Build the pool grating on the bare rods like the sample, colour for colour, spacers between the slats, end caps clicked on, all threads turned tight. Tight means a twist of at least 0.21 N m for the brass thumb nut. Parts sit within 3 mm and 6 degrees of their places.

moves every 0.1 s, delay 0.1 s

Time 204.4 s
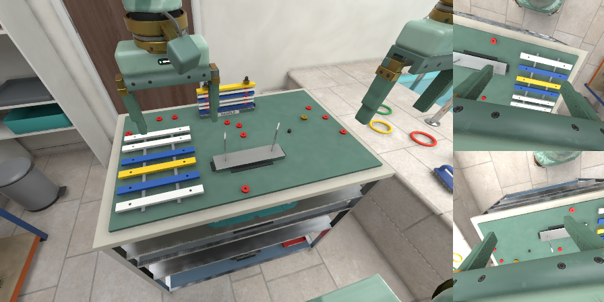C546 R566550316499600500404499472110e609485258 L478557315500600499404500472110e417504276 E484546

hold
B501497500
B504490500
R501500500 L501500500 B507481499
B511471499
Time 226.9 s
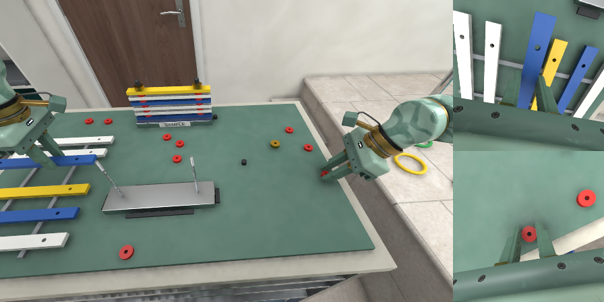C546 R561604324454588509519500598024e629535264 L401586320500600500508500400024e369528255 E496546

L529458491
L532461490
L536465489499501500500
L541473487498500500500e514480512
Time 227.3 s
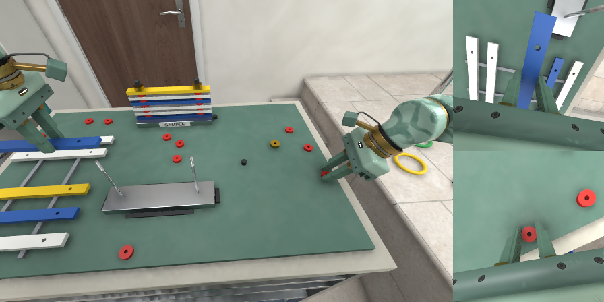C546 R561604324454588509519500598024e629535265 L413570317500600498508498400024e372521257 E496546

L546482486
L548490486
L549496486499501499500
L550500485
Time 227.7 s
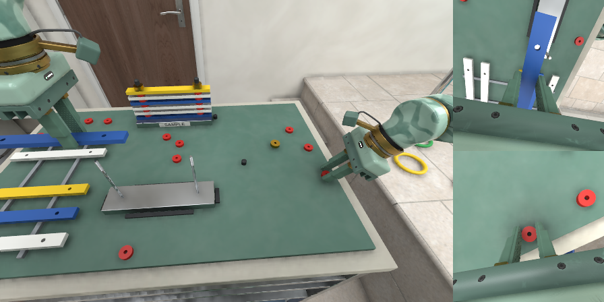C546 R561604324454588509519500598024e629535264 L436563310499600496508496400024e380513266 E496546

L550502486499500499500
L549503486
L549504486499500499500
L544504487498500499500
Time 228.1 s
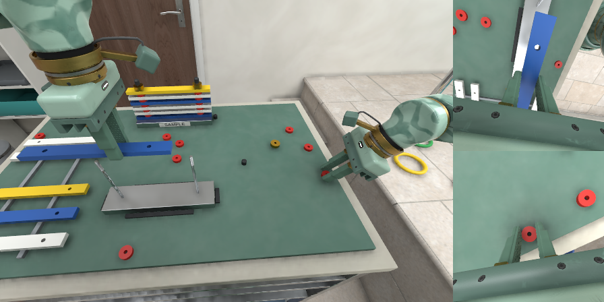C546 R561604324454588509519500598024e629535264 L455564305500600495508495400024e388512274 E496546

L537504489
L524505493
R499499499 L512506497
L504504499
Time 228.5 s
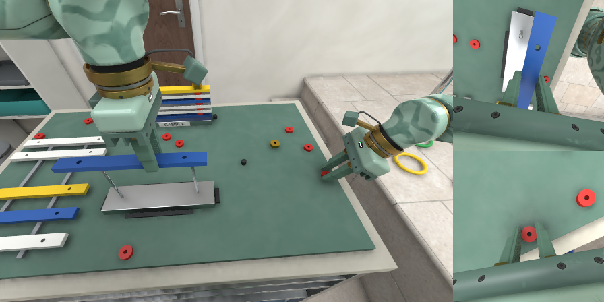C546 R561604324454588509519500598024e629535264 L468566301500600493507493400024e399512283 E496546

hold
L500500500
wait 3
L500499504
L500500508
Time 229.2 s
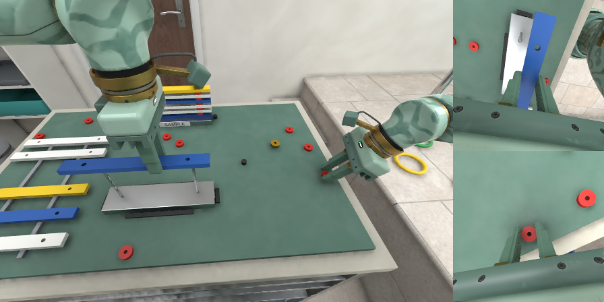C546 R561604324454588509519500598024e629535264 L469567302501600493507493401024e400513284 E496546

L500500510
L500501511
L500501509
L500502506
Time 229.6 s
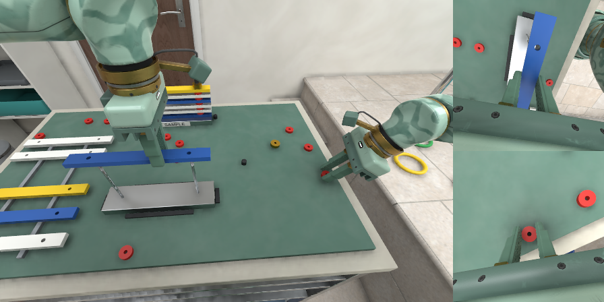C546 R561604324454588509519500598024e629535264 L469567306500600493508493401024e401513284 E496546

L500502502
L500503500
L499504499
L499506499
